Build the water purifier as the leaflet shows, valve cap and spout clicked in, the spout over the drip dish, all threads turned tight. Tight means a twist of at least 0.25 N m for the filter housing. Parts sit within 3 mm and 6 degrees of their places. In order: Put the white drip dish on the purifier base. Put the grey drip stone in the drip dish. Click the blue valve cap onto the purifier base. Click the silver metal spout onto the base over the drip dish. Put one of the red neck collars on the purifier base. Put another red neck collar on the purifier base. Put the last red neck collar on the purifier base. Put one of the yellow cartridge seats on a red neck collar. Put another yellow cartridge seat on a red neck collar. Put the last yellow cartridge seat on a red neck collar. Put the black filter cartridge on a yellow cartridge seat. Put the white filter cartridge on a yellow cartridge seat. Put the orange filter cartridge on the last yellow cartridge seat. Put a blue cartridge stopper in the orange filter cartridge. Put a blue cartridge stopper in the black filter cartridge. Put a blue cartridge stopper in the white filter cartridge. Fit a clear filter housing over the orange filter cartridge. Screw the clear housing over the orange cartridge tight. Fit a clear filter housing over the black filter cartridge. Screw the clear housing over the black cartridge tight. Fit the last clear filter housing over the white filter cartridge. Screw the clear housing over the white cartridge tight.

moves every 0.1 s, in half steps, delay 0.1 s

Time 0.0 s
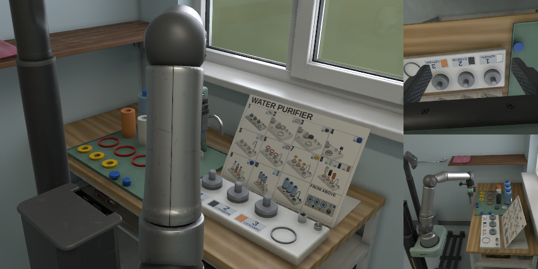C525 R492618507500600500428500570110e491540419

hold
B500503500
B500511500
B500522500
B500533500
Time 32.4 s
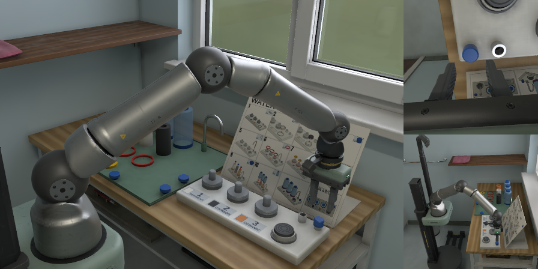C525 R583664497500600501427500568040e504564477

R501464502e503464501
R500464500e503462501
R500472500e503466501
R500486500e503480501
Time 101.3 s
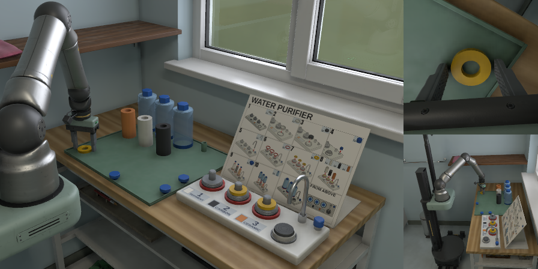C525 R394689621500600500403500523063e397559566

R500500500500500500486
hold
R500502500
hold
R500502500500500500495
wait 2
R502488499
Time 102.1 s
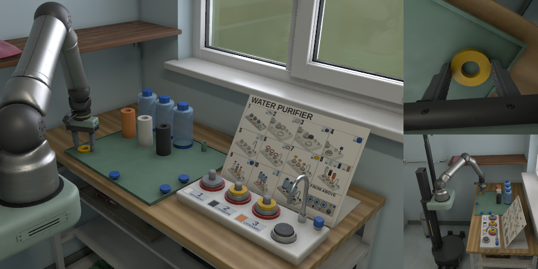C525 R394689621500600500403500523053e397559566

R507472496
R533460480500502500500
R560458464500506500500
R578464454500508500500
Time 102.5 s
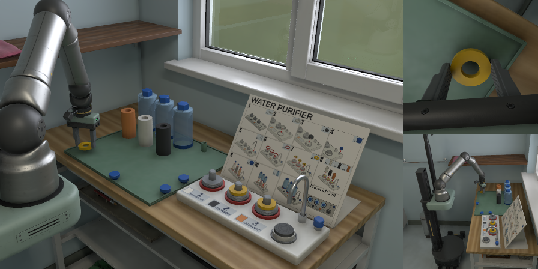C525 R398684619500600500403500523053e399554563

R584474450500510500500e539464469
R589480446500512500500
R589480446498514501500
R589482446498514501500
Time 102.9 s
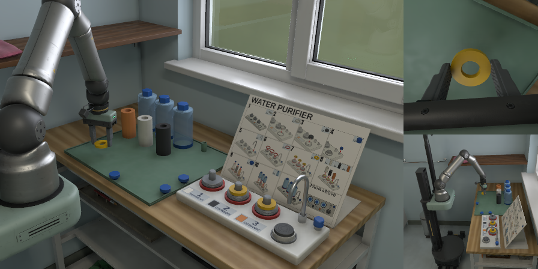C525 R419677607500600500405500532053e412544554

R589484446499512498500
R591484448499512498500
R589484446500512500500
R589482446500512500500
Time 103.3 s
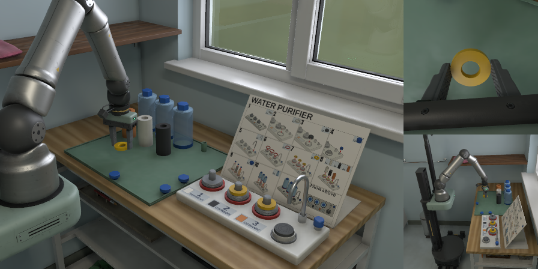C525 R436674597500600500408500540053e420541549

R589482446500512500500
R589484446499514498500
R589484446499514498500
R589484446500512500500
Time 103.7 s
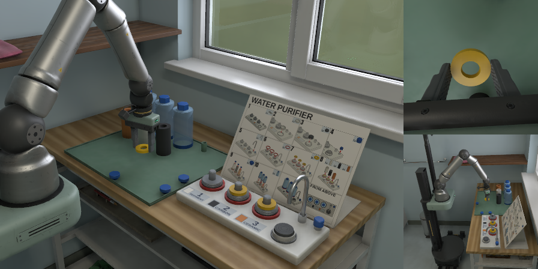C525 R457670585500600500413500549053e430537540

R591482448500512500500
R589482446500512500500
R588484448500512500500
R589484446500512500500
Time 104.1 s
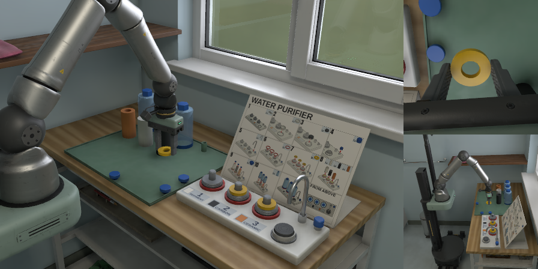C525 R477666574500600500418500557053e439536532

R589484446500512500500
R589488446500512500500
R591492448499512498500
R579500453499510498500
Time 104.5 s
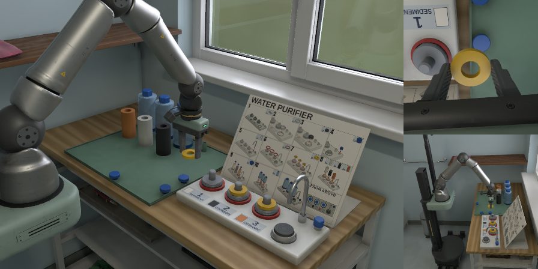C525 R499663560500600500424500566053e450538524

R563510462500506500500
R542516476
R521518488
R507510496
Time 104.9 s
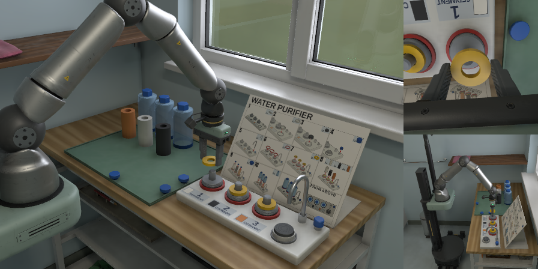C525 R511665554499600500427500568053e456542522

hold
hold
R498500501
hold
hold
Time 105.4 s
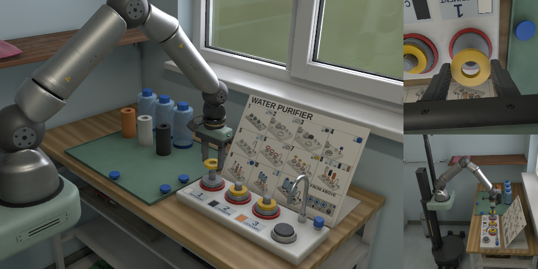C525 R512666553500600500427500568053e457543522

R500510500
R500522500
R501530502
R500534500
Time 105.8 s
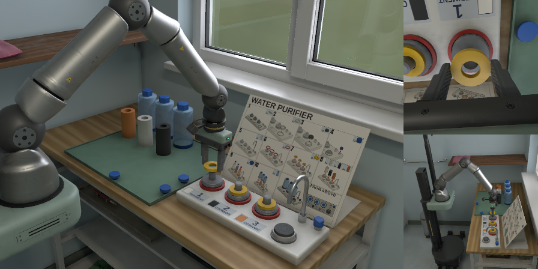C525 R512669553500600500427500568053e458544522

R500536500
R500534500
R500526500
R500518500
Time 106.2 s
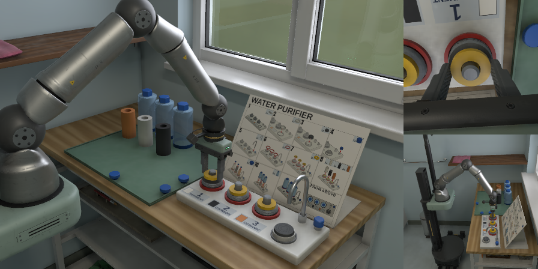C525 R512677553500600500427500568053e461549525

R500510500
R500504500
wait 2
R499500498500500500513
hold
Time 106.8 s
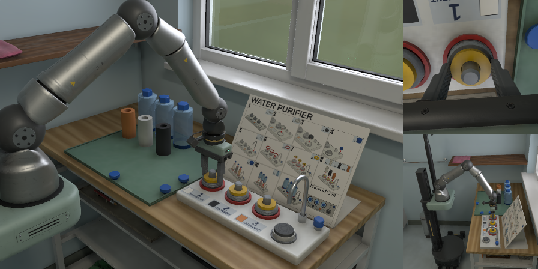C525 R512678553500600500427500568053e462550525

R500500500
hold
R501492502
R500478500
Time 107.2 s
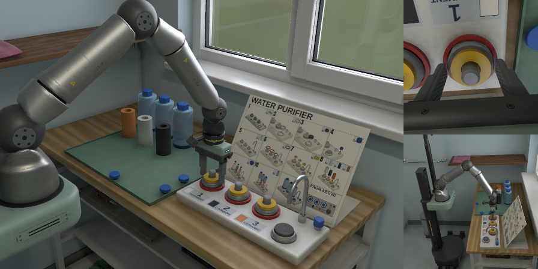C525 R512678553500600500427500568066e462550525

R490458514
R475442538
R461440563500500500503
R451452577
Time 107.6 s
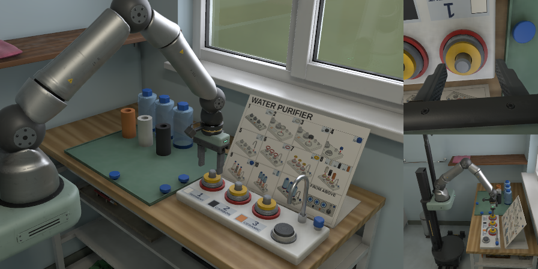C525 R508668559500600500427500568066e454543526

R445464586
R441472588
R443478590
R441480591
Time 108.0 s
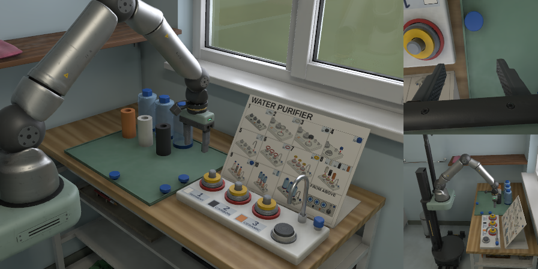C525 R496660578500600500427500568069e445541534

R441482591
R441484591
R441488591
R441490591
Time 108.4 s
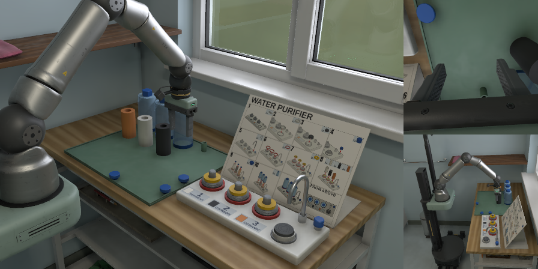C525 R484657595500600500427500568069e439542540

R445496586
R451506577
R464512558
R478518532
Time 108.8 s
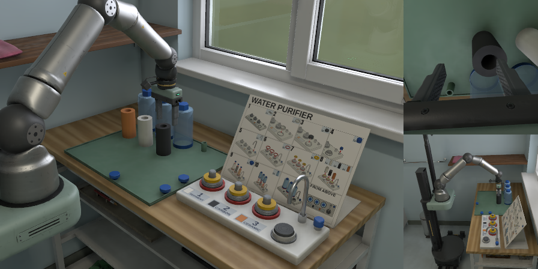C525 R470656616500600499427500568069e432549551

R492516513
hold
hold
hold
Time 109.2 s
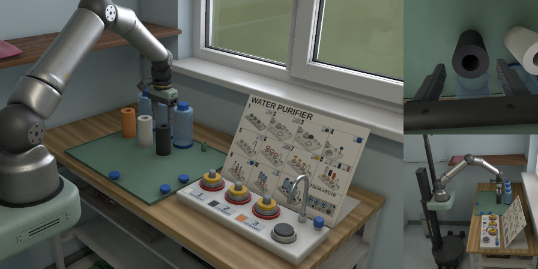C525 R469659619500600500427500568069e431551553

R500514500
R500530500
R500548500
R500558500
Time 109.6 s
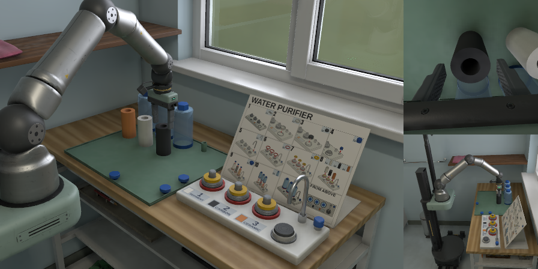C525 R469663619500600500427500568069e432552554

R500548500
R500530500
hold
R500502500
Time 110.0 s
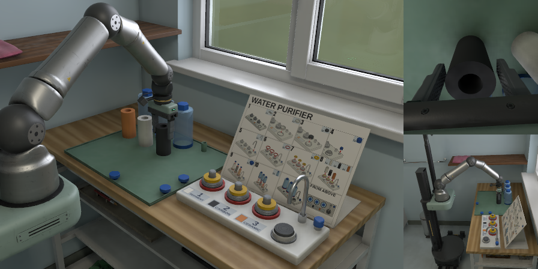C525 R469672619500600500427500568069e434558557

R500500500500500500482
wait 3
R500502500500500500494
hold
hold
R502486499
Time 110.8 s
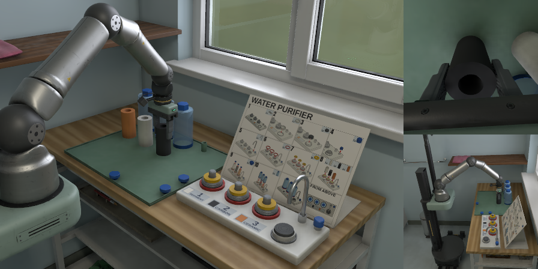C525 R469672619500600500427500568056e434558557

R507470493
R525456469
R544454441
R556458423
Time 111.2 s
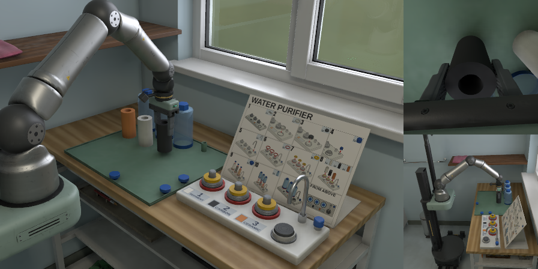C525 R471667616500600500427500568056e434554554

R559466416
R561472415
R564476413
R564476413
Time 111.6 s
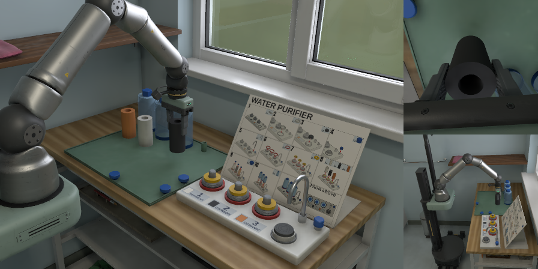C525 R484659598500600500427500568056e440545542

R562476414
R562478414
R562478414
R562478414
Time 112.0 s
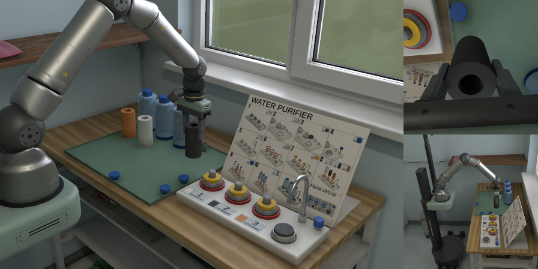C525 R499654579500600500427500568056e446540531

R562476414
R564476413
R564478413
R562482414
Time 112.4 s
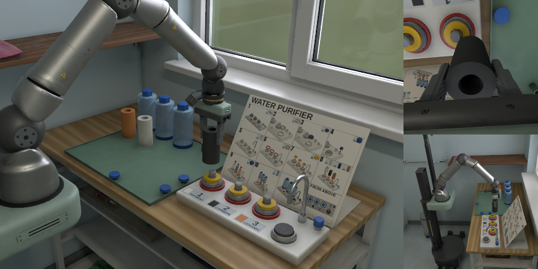C525 R513649559500600500427500568056e451537521

R562486417
R556494423
R547502434
R531512460
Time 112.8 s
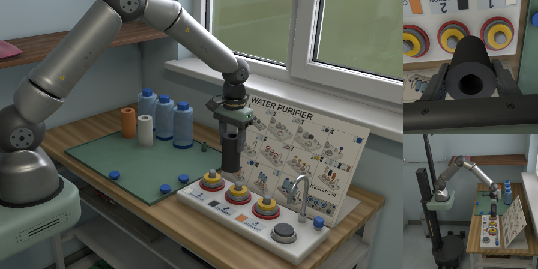C525 R527646541499600500427500568056e457538512

R515516480
R505510494
hold
hold
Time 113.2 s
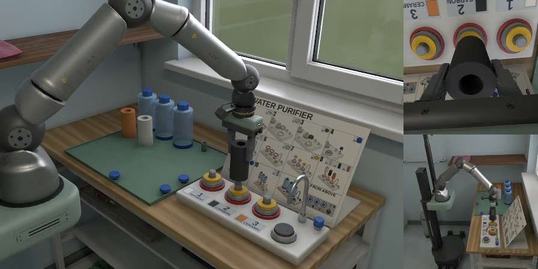C525 R531649535500600500427500568056e460540510

R500512500
R500526500
R500534500
R500534500
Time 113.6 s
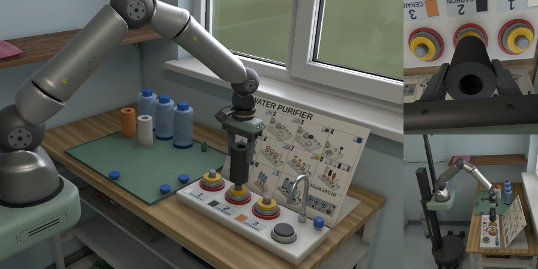C525 R531652535499600500427500568056e461541510

R499532498
R500524500
R498512501
hold
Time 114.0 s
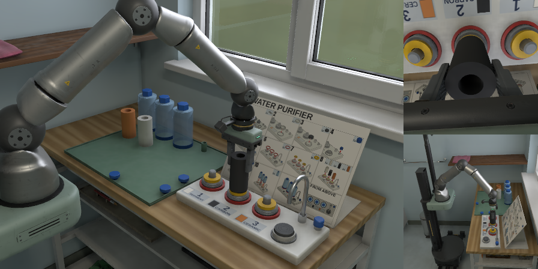C525 R531659535500600500427500568056e464545511

hold
hold
R500500500500500500512
hold
hold
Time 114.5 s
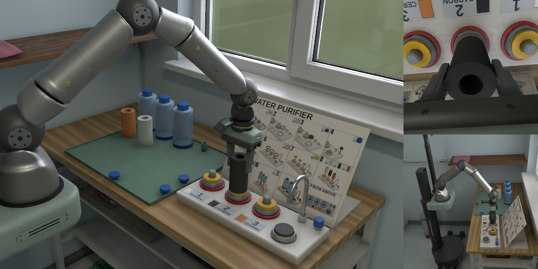C525 R531659535500600500427500568067e464545511

hold
R500498500
R500486500
R500468500
R493444507
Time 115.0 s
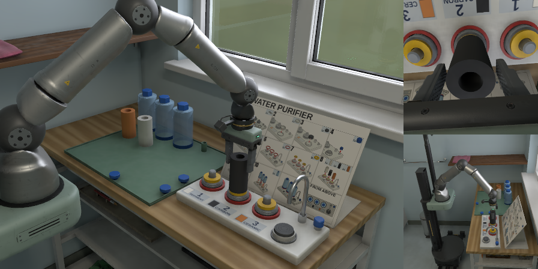C525 R531657535500600500427500568068e464544511

R485430520
R464448546
R444476574
R435494585
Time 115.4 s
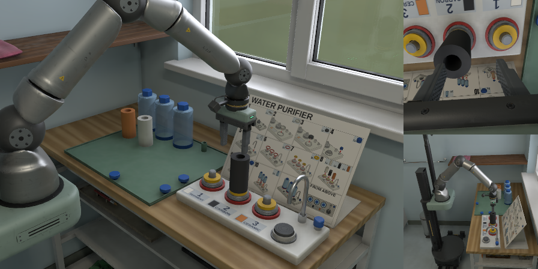C525 R525645542500600500427500568068e457537512

R434502584
R435506583
R436508584500500500503
R435508585
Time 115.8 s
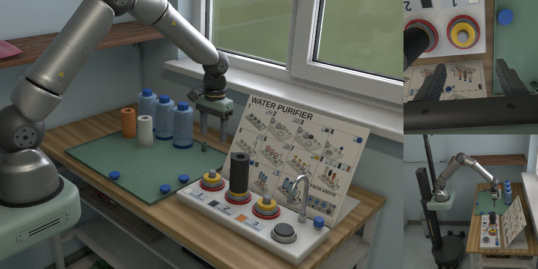C525 R508646564500600500427500568071e448535522

R435508583e467502544
R435508583
R434508584
R435508583
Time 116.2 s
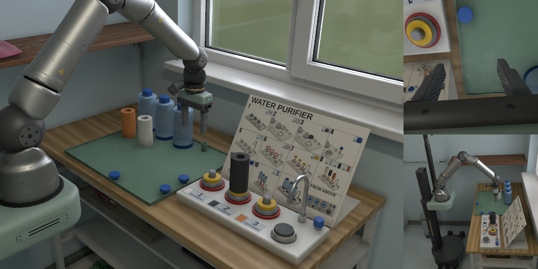C525 R494648582500600500427500569071e441536531

R435506583
R436506584
R436508584
R435508583
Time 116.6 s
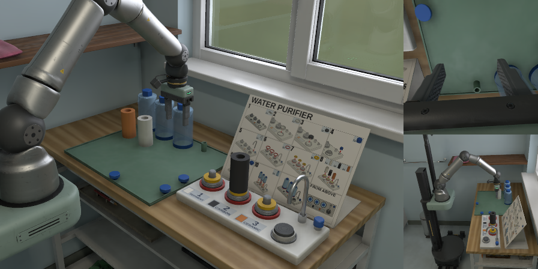C525 R479649601500600500427500568071e434540541

R434508584
R434508584
R435510583
R435512583
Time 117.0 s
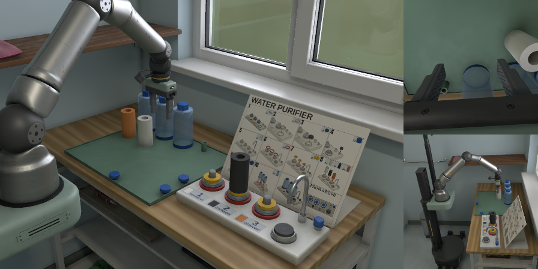C525 R464651619500600499427500568071e428546550

R437518582
R445524572
R456526556
R473524535
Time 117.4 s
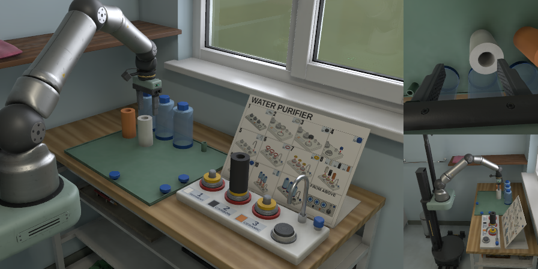C525 R453655633500600499427501568071e424553558

R488520518
R497512507
hold
hold
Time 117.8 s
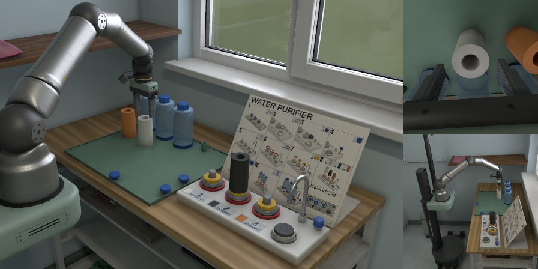C525 R450659637500600500427500568071e422558562

hold
R502514499
R502530499
R502548499
R500558500
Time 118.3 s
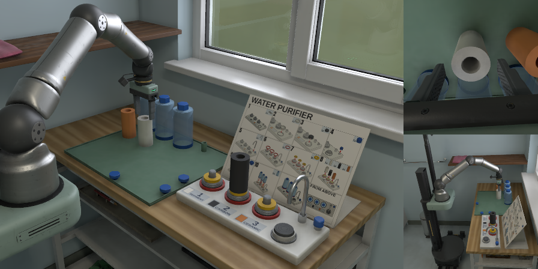C525 R450663637500600500427500568071e423561563

R500548500
R500528500
R500512500
R500504500
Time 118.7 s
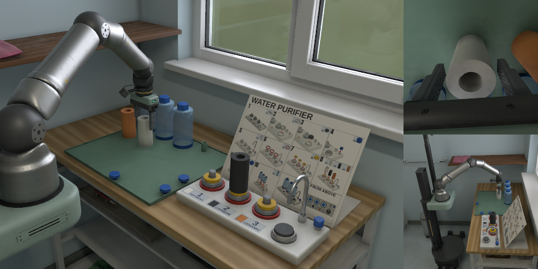C525 R450672637500600500427500568071e424565565

hold
R500500500500500500480
R500500500
hold
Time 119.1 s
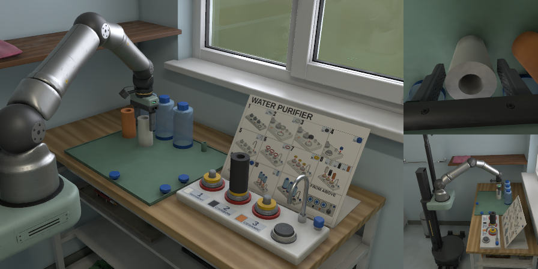C525 R450672637500600500427500568069e424566565

hold
hold
R500500500500500500495
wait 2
R502484499
R506468491
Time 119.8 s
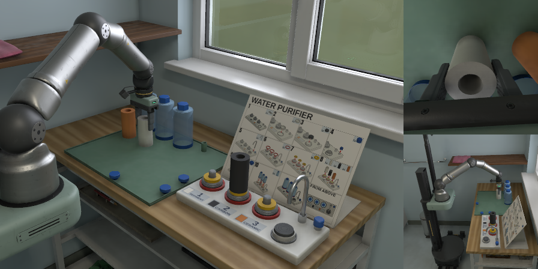C525 R450671637500600500427500568056e424565565

R524458467
R543456442
R555460424
R560468418
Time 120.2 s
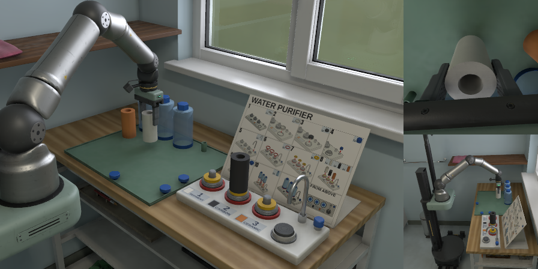C525 R458662625500600500427500568056e427553557

R562474414
R562476414
R562476414
R562476414
